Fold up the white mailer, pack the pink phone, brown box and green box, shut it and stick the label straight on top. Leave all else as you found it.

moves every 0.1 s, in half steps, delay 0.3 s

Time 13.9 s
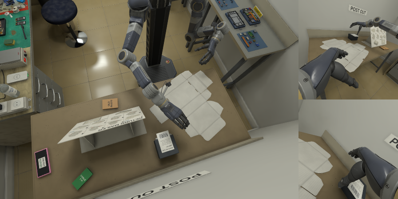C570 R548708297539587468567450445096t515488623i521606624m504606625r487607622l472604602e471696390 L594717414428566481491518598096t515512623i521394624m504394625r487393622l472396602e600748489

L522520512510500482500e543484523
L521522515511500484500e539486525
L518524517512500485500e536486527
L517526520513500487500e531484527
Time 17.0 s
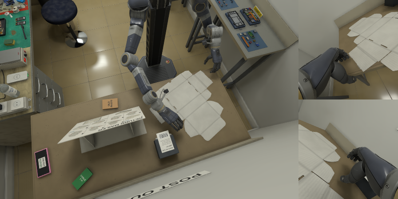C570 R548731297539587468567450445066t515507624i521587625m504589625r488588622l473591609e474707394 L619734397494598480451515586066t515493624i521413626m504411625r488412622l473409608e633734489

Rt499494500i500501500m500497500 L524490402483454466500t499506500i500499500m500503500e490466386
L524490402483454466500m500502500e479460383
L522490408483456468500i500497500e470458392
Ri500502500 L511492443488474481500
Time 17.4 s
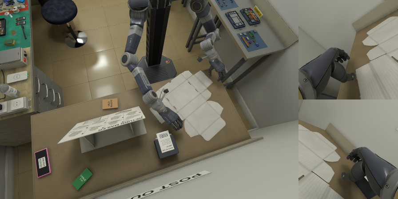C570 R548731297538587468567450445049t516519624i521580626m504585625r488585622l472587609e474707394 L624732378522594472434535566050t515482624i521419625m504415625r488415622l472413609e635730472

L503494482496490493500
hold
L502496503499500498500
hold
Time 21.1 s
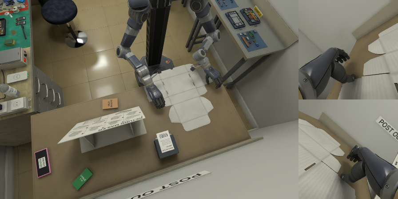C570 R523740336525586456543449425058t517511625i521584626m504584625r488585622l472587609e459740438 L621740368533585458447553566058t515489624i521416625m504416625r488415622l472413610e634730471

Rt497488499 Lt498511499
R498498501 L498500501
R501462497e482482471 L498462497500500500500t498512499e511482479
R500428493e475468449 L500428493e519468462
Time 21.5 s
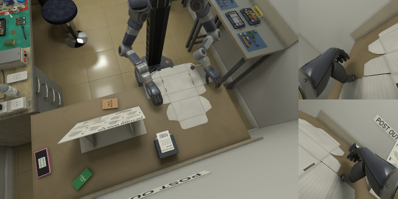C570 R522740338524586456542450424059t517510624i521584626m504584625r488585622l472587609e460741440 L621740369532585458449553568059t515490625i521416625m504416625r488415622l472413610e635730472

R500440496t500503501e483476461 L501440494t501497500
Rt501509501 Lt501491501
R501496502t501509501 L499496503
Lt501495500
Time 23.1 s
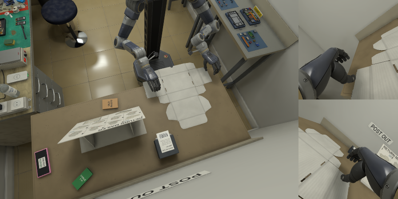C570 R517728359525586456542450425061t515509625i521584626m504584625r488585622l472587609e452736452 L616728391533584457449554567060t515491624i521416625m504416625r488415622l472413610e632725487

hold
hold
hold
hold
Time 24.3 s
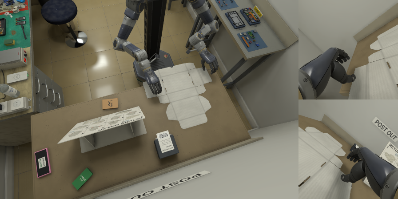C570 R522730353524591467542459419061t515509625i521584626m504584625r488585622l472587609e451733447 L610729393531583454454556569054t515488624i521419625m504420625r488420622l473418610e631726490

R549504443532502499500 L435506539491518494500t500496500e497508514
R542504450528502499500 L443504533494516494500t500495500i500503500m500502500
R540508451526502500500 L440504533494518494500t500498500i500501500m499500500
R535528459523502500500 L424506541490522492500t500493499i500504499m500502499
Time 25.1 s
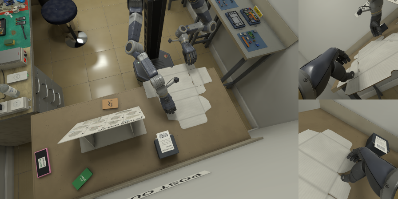C570 R544737327524596517540506408061t515509625i521584626m504584625r488585622l472587609e481698410 L575731409523571434486570570035t515478624i521428625m504427625r488425622l473423609e629731497

R498510504 L470594512468510487500
R498510504 L492566503479504492500
R498510504501500502500 L500524500
hold
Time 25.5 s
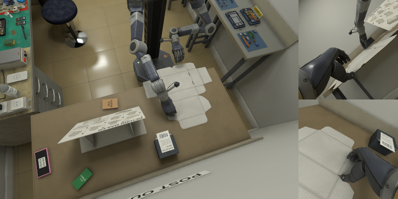C570 R545742326525595518539507408061t515509625i521584626m504584625r488585621l472587609e488696410 L558744417518554418505583555040t515481624i521426625m504425625r488425622l473423609e627731493

Rr499502501
L500498500500500500500
hold
L504498491t500496500i500505500m500505500r500505500l500506500
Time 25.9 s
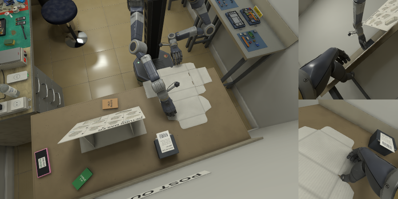C570 R546742325524595517539507408061t515509625i521584626m504584625r488584621l472587609e487696410 L558747417518551416506585553040t515481624i521426625m504425625r488425622l473423609e626731492

Rr498503501 L509498473
L512500462t500496500i500505500m500505500r500505500l500506500
L511500465t500496500i500505500m500505500r500505500l500505500
L506498475i500505500m500505500r500505500l500505500
Rr499504501 Lt500497500i500505500m500505500r500505500l500505500
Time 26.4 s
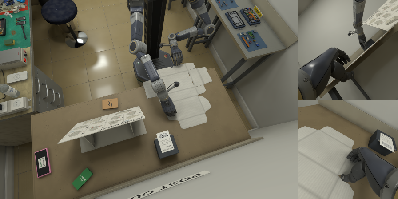C570 R546742325524595517539507408060t515509625i521584626m504584625r488584621l472587609e487696410 L559747414518551416506585553034t515478624i521429625m504429625r488429622l472428609e627731492

Lt500496500i500505500m500505500r500505500l500504500
Li500505500m500505500r500505500l500504500
Lt500496500i500505500m500505500r500505500l500504500
Rr499504501 L500500500t500496500i500505500m500505500r500505500l500504500
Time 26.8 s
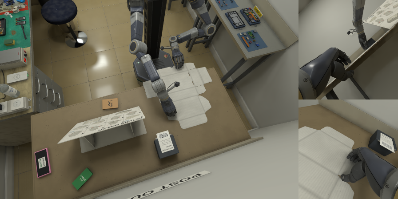C570 R546742325524595517539507408060t515509625i521584626m504584625r487584621l472587609e487696410 L561747409518551416506585553024t515474624i521435625m504435625r488435622l472434609e627731491

Rr499505501 Lt499496500i500505500m500505500r500505500l500504500
Lt499496500i500504500m500505500r500505500l500504500
Lt500496500i500500499m500505500r500506500l500504500
Lt500495500i500499499m500505500r500505500l500504500
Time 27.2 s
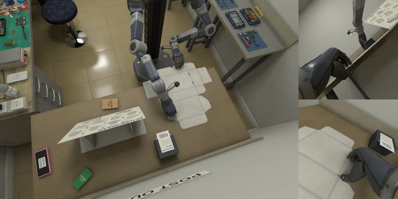C570 R546742326524595517539507408060t515509625i521584626m504584625r488584622l472587609e487696410 L561747409518551416506585553013t516470624i521442626m504442625r488441622l472439609e627731491

Lt501493498i500506498m500502499r500505500l501506500
Lt502479492i499514496m501506496
Rr498505500 Lt504467484i499520492m501510494
Lt504467483i498522490m501512493l500501500
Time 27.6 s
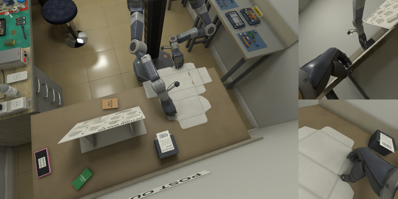C570 R546742326524596517539507408060t515509625i521584626m504584625r488584622l472587609e487696410 L561747409518551416506585553007t515467625i521443625m504446626r488448622l472445609e627731491

R497510502 Lt504470484i501523489m501514492r501507497
Rr499505501 Lr501507496
Lr501506497
Rr499506501 Lt502471485r501505498
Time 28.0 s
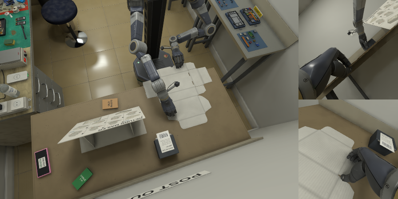C570 R546742326524595517539507408060t515509625i521584626m504584625r487585621l472587609e487696410 L561746409518550415506585552000t515460622i517445625m504445626r487450622l473449609e627731491

R493508511507498503500 L495506508
R489506524515496505500 L492502524
R485506536520496506500 L487498539
R482506539520496506500 L487496544r501504498
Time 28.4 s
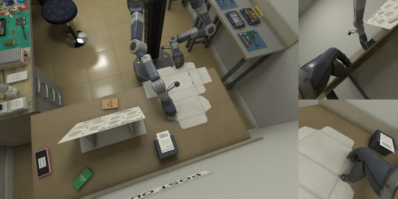C570 R546742326524596518539507408060t515509625i521584626m504584625r487585622l472587609e488696410 L561746409518550415506586551000t516460623i520445625m505446625r487452622l472449609e627730491

R482508535519496507500 L489484535506500501500
R487514525513498506500r498503500 L494462520508500502500
R491518515509498504500 L498442504509500504500
Rr497502501 L502430492512500504500
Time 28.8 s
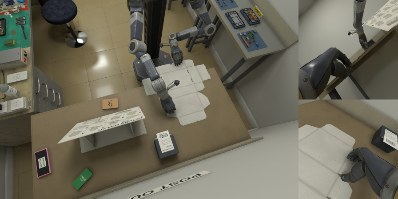C570 R544741332520594529542518411060t515509625i521584626m504584625r488587622l472587609e487695410 L559745415518550415506585552000t516460623i520446625m505447625r487452622l472449609e627731492

R492520510 L505424485512500504500t501471484m500510494
Rr497500502 L507424477511500503500
Rr497499502 L510428468511500503500
L512432459515500505500t500472486
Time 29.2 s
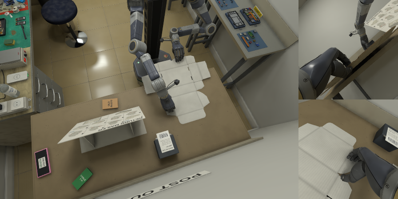C570 R543741334518593531543521412060t515509625i521584626m504584625r488588621l472587609e487695409 L559733415516557419504581558000t516460623i520447625m505448624r487453621l472449609e628731492

Rr497497501 L514438451518500505500e473504460
L514442444519500504500e481488439
Rr498495501 L514448437522500505500e487470423
Rr498495501 L516456431526500507500e494454416
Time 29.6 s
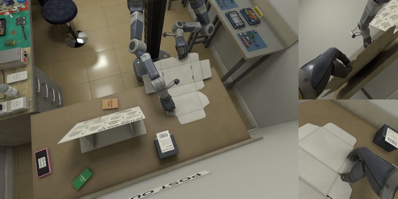C570 R543741334518594531543520412060t515509625i521584626m504584625r487589622l472587609e486695409 L561718409515565426502575566000t516460622i520447625m506449624r487453621l472449609e624733491

Rr498495501 L516462428530500510500e498442418
Rr498495501 L516464428531500509500r501504498e497436424
Rr499494501 L517472430532500510500e493436433
L517480430535498511500e492440442
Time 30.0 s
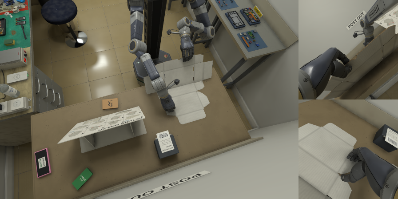C570 R543741334518594530543520412060t515509625i521584626m504584625r487587621l472587609e487695409 L565706394510580441498559581000t516459622i520447625m506449624r487452622l472449609e621723471

L516488428537498510500t500474487i499522489r501505497e488440446
Rr498494502 L517498426537500510500e484442451
R492514510r498493502 L516506428535500511500
R492500510 L514512432531500509500
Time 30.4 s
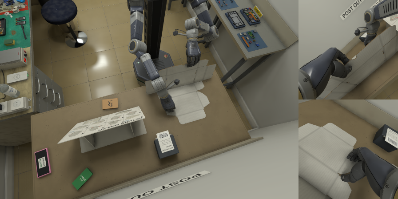C570 R543741334518594530543520412060t515509625i521584626m504584625r487587621l472587609e486695409 L570701380504593464494536593000t516459622i520447625m506449624r487452622l472449609e619709457

R485468502504502500500r499493500 L509518447523500507500
R473424491496498498500r500497500e474470493 L502520470514500503500
R462394484486496497500r501503499e463462490 L497520488t504471484i498520490m498508496r501503499
R454390484482494495500r501505499e462464493 L496520493504500500500
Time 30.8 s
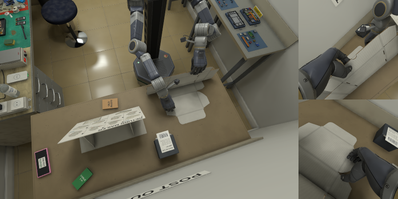C570 R542740335517593532543522413060t515509625i521584626m504584625r486581623l472587609e486695409 L573700369497599484492516598000t516459622i522446625m506449624r487452621l472449609e616701450

R448396485481492493500r501504499 L499522487506500501500
R442402494482490495500 L502522477508498502500t504473485i500522489m501509495r501504498
R433414514485484495500 L505528464511498503500
R425428538485476495500 L511536446517500504500
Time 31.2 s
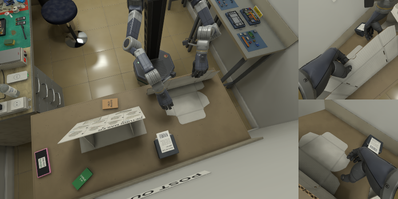C570 R534718331519596522547511412060t515509625i521584626m504584625r487584622l472587609e478689408 L574700365496599488493512599000t516457621i519446625m503448624r487451622l472449609e614697448

R419442558488470496500 L513544435517500504500
R416450565491468496500e431510522 L513554435511500503500
R417452567491470496500e433506525 L515560441502498499500
R422452568492470498500 L516562447492498495500i498522490l501502500
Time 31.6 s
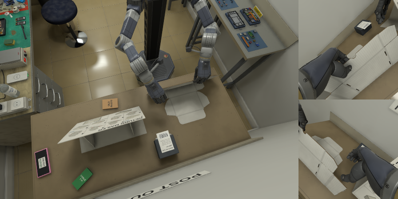C570 R519700335520597513559499419060t515509625i521584626m504584625r487585622l472587609e466687409 L577703356493600496492503600000t516457621i521445626m503448624r487451622l473449609e611693445

R444464554494476499500 L511554465491500496500
R477484527 L506534487
R497498507
L503520501499498498500
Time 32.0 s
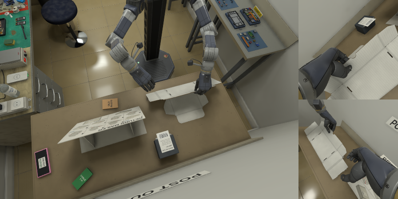C570 R501690349520598510575492434060t515509625i521584626m504584625r487585622l472587609e451689415 L580712343493600496492503600000t517457621i521444626m503448624r487451622l472449610e604689442

hold
hold
hold
hold
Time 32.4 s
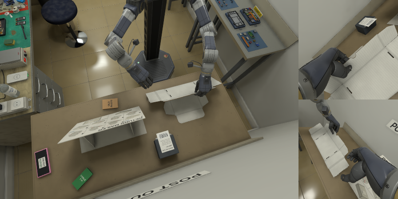C570 R500689350520597510577491437060t515509625i521584626m504584625r487585622l472587609e449689416 L580713341493600495493505600000t517457621i521444626m503448624r487451622l473449610e603689441

R503500501
hold
hold
hold
L494494532496498498500
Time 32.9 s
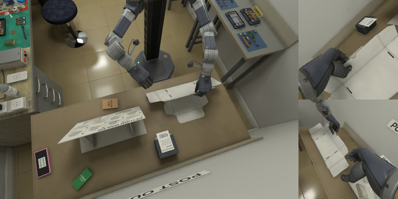C570 R500689350520597511577491436060t515509625i521584626m504584625r487585622l472587609e449689416 L580713341493600495493505600000t517457621i521444626m503448624r487451622l473449610e603689441

L486470561492498495500e542532521
L482460573488498496500e547532525
L481460578485500495500
L478472585479500492500
L477484590470498490500
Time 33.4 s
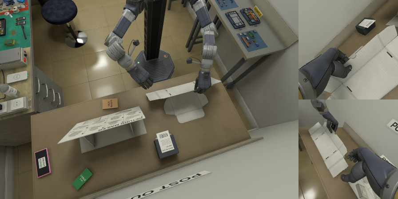C570 R500689350520597511577492436060t515509625i521584626m504584625r487585622l472587609e449689416 L578709347495600492492508599000t517456621i521444626m503448624r487451622l473449610e608692444

L478492592468498490500
L478498592468498490500
L479512591470498490500t502474486l500501499e519556549
L479526591473498491500e515558554
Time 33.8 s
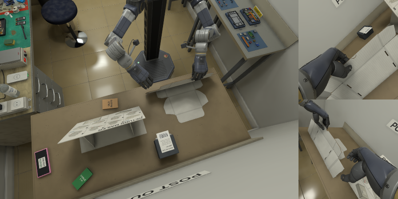C570 R500689350520597511577491436060t515509625i521584626m504584625r487585622l472587609e449689416 L573701363500597474493525596000t517456621i521445626m503448624r487451622l473450609e616702451

L482538587479498492500e507562557
L484548579484498493500e500562557
L489562561497498499500e497552552
R504500500 L496574543514498503500
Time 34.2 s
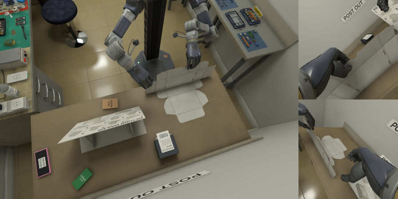C570 R500689350520597511577491436060t515509625i521584626m504584625r487585622l472587609e449689416 L568701382506587451496549587000t517457621i521445626m503448624r487451622l473451609e620715461

L504580514532498506500
L504556495540500510500t503470484m501508496
L503542486544500513500t503469482i498520490r501501499
L507536481544500513500
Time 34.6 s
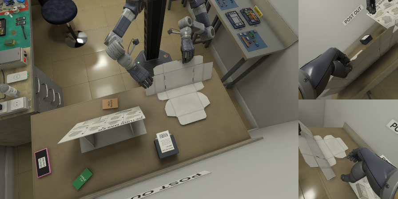C570 R500689351520597510577491436060t515509625i521584626m504584625r487585622l472587609e450689416 L564711396508585448496553585000t517459622i521445626m503448624r487452622l473451608e620725472

L508536479544500513500
L508538476542500511500
L508538476540500510500
L507536477537500510500e493476474
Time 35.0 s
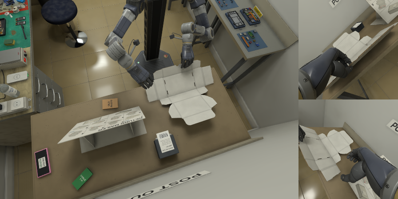C570 R500689350520597511577491437060t515509625i521584626m504584625r487585622l472587609e449689416 L565722394500597475493525597000t518460622i523446625m503449624r488452621l473451608e618724468

L507534481531500509500e495478477
L508532486526500507500
L505530492518500505500
L502526496t502467482i497518492m502507497
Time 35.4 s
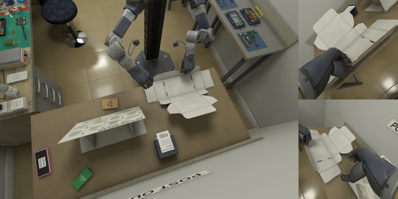C570 R500689350520597511577492436060t515509625i521584626m504584625r487585622l472587609e449689416 L566730390492600504492495600000t518460622i523446625m503449624r488452621l473451608e616719462

L502516499503500501500
hold
hold
hold
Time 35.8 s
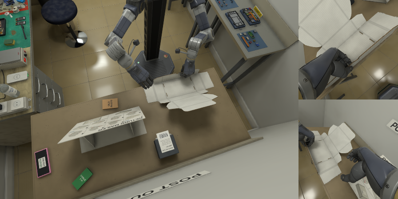C570 R500689350520597511577491436060t515509625i521584626m504584625r487585622l472587609e449689416 L567736388488598517493482598000t518460623i518447625m504449624r488452621l473451608e614717460

L502514503
hold
Lt502467481r500501500
Rt513507501i500508499m500503501r500501500
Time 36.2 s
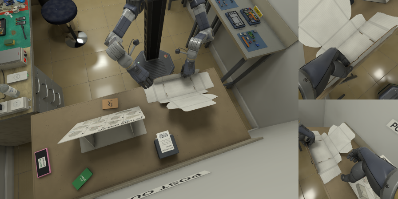C570 R500689350520597511577491436060t515509625i521584626m504584625r487585622l472587609e449689416 L567736387488598517493482598000t518460622i517447625m504449624r488452621l473451608e614717460

Rt541528494i502526494m500516501r500510500l499503499
Rt553552479i504545483m500539497r498527498l496512495
Rt538568461i505545476m500556483r497544487l492522489
Rt497570454i504529480m500543481r496544479l491527483
Rt484545469i502512489m500520486r498525485l492522482
Rt486518488i501505494m500506494r499509493l496513488 Lt501467481
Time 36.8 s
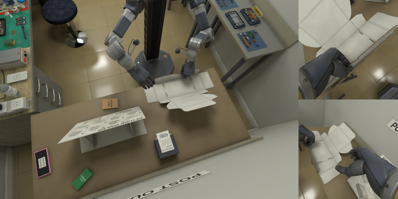C570 R500689350520597511577491436058t557536619i523612619m504604627r487598622l471591608e449689416 L567736387488598517493482598000t518460622i517447625m504449624r488452621l473451608e614717460

Rt494502501i501499501m500496504r499500500
Rt497493510i501491509m501457519r501478513l500496504
Rt491486515i502477519m501408502r504425511l505458519
Rt483481516i501473519m501405454r507403472l514422500
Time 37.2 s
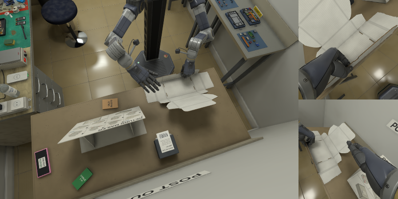C570 R500689350520597511577491436026t559603574i527642599m504646608r483639603l461621588e449689416 L567736387488598517493482598000t518460622i517447625m504449624r488452621l473451608e614717460

Rt479485510i501480512m501445438r506432441l516427463
Rt484491504i500490505r503476452l504462453 Lt501466480i503518492r499500500
Rt493498498i500496502l506494469
Rt499497500m500501496r500500494l504501493
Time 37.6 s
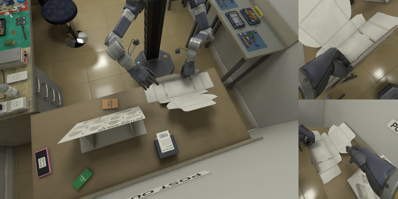C570 R500689350520597511577491436000t548589591i529621616m505552607r487561611l473575604e449689416 L567736387488598517493482598000t518460622i517447625m504449624r488452621l473451608e614717460

R503504501t500497502i500499500r500501495l502501496
R511542491506500498500t500497502
R518588479510498496500l500500498
R522612474511498495500
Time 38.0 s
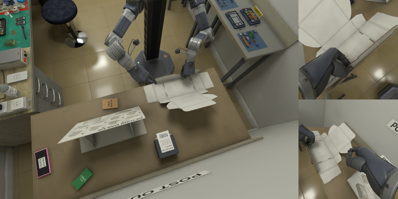C570 R500689350520597511577491436000t533581593i529610622m506540565r490537562l478537557e449689416 L567736387488598517493482598000t518460622i518447625m504448624r487452621l473451608e614717460

R523614473511500495500
R523612473512500497500e528528499
R524610471511498498500e532514494
R523606462505500497500
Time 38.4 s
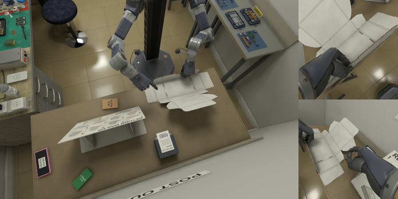C570 R503705347522596517577494437000t533578595i529610621m505541564r490538559l478537555e453697416 L567736387488598517493482598000t518460622i518447625m505448624r487452621l473451608e614717460

R525602453502500499500
R534584467 Lt500466480m500508496r500500501
R540562489
R521528515489496497500
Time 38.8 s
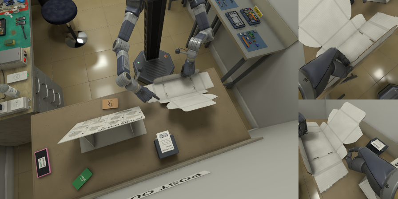C570 R508729340524594524577496437000t533578595i529610621m505541564r490538559l478537555e461701415 L567736387488598517493482598000t518460622i518447625m505448624r487452621l473451608e614717460

R498498539480490491500 Lm501507497r500498501
R487488555474490488500
R490492563471492488500e450582571
R504498563470500490500 Lt500466480m500508496r501504498
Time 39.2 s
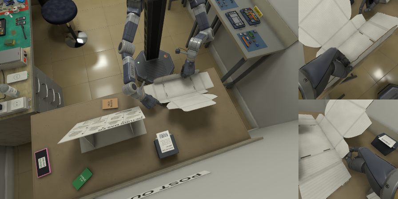C570 R515743337524594523579495438000t533578595i529610621m505541564r490538559l478537555e467704414 L567736387487598517493482598000t517460622i518447625m504449624r487451622l473451608e614717460

R520500558471508492500
R538498556478516499500i501499501
R550496553484520505500 Lm501506497
R560498543486516509500i501499501
